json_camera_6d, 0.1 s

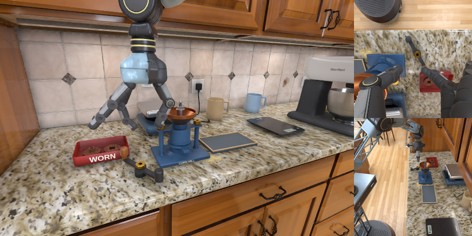R -87 9 475, -3 95 31, -95 7 -31, 46, tips 0 -38 176, 30 125 157, 0 32 178, -30 122 159. Camera 1234, 2 -95 -31
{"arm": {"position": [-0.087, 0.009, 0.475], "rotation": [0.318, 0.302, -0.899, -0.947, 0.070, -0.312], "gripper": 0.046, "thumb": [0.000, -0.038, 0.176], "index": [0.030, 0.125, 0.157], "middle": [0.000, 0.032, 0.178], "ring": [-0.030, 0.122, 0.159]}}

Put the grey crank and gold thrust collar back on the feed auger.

{"arm": {"position": [-0.095, 0.031, 0.473], "rotation": [0.507, 0.281, -0.814, -0.861, 0.127, -0.493], "gripper": 0.045, "thumb": [0.000, -0.036, 0.176], "index": [0.030, 0.124, 0.156], "middle": [0.000, 0.033, 0.178], "ring": [-0.030, 0.125, 0.157]}}
